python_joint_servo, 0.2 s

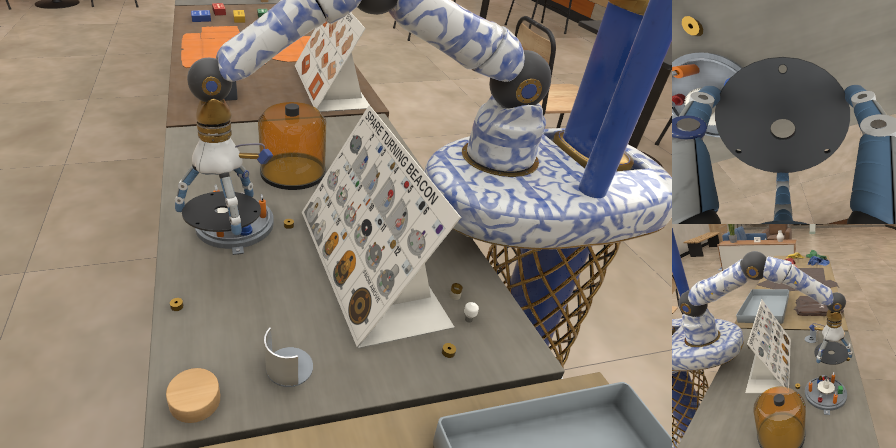R joints 10 54 15 70 -8 56 -42, 647 5 135, 2 10 -99, 70 71 8, 142, tips 0 -82 146, 70 38 146, -72 39 145. Torso joints 582. Base. Camera 635 848 722, -20 -77 -60, -97 23 4
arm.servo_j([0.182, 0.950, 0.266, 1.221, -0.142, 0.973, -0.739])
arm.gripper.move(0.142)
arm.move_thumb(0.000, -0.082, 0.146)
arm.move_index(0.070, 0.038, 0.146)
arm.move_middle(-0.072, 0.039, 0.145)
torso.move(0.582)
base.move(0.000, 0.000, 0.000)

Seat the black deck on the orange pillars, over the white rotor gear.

arm.servo_j([0.245, 0.949, 0.266, 1.227, -0.184, 0.995, -0.873])
arm.gripper.move(0.132)
arm.move_thumb(0.000, -0.067, 0.150)
arm.move_index(0.056, 0.028, 0.151)
arm.move_middle(-0.058, 0.028, 0.150)
